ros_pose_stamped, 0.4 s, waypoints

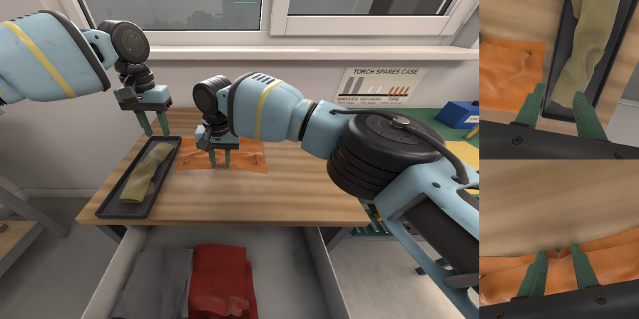R 615 57 798, 0 1 -100, 1 100 1, 31. L 651 233 890, 0 1 -100, 2 100 1, 39. Base. Head 0 42. Camera 248 0 1145, 74 0 -67, 0 -100 0
right_pose: {position: {x: 0.6151, y: 0.0569, z: 0.7982}, orientation: {x: 0.006, y: 1.000, z: 0.004, w: 0.001}}
right_gripper: {position: 0.0314}
left_pose: {position: {x: 0.6505, y: 0.2329, z: 0.8898}, orientation: {x: -0.012, y: -1.000, z: -0.005, w: 0.002}}
left_gripper: {position: 0.0391}
base: {forward: 0.0000, left: 0.0000, turn_left: 0.000}
head: {pan: -0.002, tilt: 0.733}

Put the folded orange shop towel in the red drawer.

right_pose: {position: {x: 0.6156, y: 0.0567, z: 0.7925}, orientation: {x: 0.010, y: 1.000, z: 0.004, w: 0.001}}
left_pose: {position: {x: 0.6507, y: 0.2326, z: 0.8893}, orientation: {x: -0.012, y: -1.000, z: -0.005, w: 0.002}}
base: {forward: 0.0005, left: -0.0003, turn_left: 0.000}
